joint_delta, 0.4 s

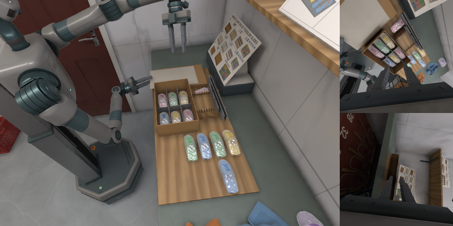R joints 16 1 -66 97 -70 -67 -13, 590 106 867, 100 4 0, 0 0 100, 26. L joints 105 -9 -86 35 -61 93 -96, 694 -163 1189, -14 -37 -92, 61 -77 21, 48. Torso joints 722. Base. Camera 346 -866 1631, 22 61 -76, 90 -43 -8

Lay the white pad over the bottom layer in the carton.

R505499504496505504500500 B500500500
